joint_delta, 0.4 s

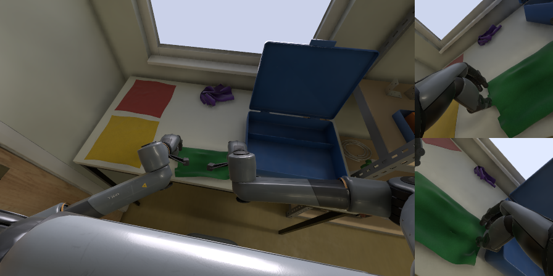R joints 44 43 -91 115 2 -76 98, 454 -29 847, 6 -4 -100, 100 6 6, 28, tips 17 24 123, 26 69 125, 6 69 125, -15 69 121. L joints -7 47 -42 123 -8 -62 67, 444 194 847, 6 -2 -100, -99 -10 -5, 25, tips 17 -26 123, 25 -68 125, 6 -68 124, -15 -69 121. Torso joints 733. Base. Head 10 56. Camera 120 12 1475, 55 10 -83, 17 -99 0

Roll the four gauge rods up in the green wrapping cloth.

R488498493497473504514492t500501500i500499499m500499501r500500500 L480474495493449485537501t500501501i500500500m500500501r500500500 B500500500
